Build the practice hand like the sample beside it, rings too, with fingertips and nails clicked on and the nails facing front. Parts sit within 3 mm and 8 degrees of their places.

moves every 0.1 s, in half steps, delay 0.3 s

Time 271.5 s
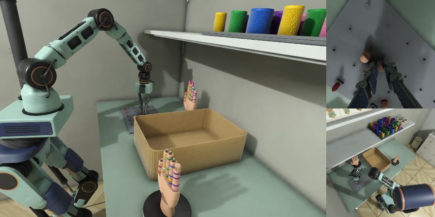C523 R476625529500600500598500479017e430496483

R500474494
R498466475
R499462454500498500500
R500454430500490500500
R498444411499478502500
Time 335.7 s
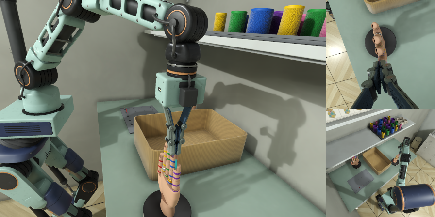C523 R514569346501600500593499536001e443487398

R500520500
hold
hold
R502508501
R500498500
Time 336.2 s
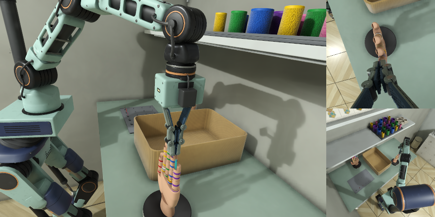C523 R513569346502600500593498536001e443487398

R499496502
hold
hold
R500496500500500500512
hold
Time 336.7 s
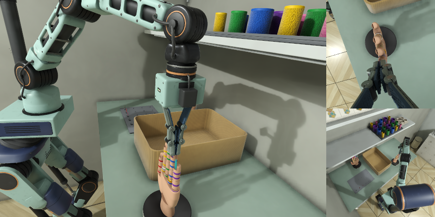C523 R513569346501600500593499536001e443487398

hold
R500502500
hold
hold
hold
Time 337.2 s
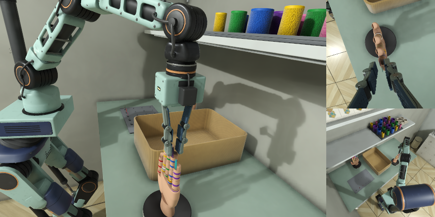C523 R513569346501600500593499536018e442487398

R500484500
R499468504
R494466523
R488476546
R480488577
R473498603
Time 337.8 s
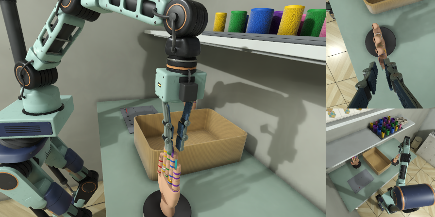C523 R513565347501600500593499536018e442486399

R467504618
R466510623
R464516623
R464518621
R464520621
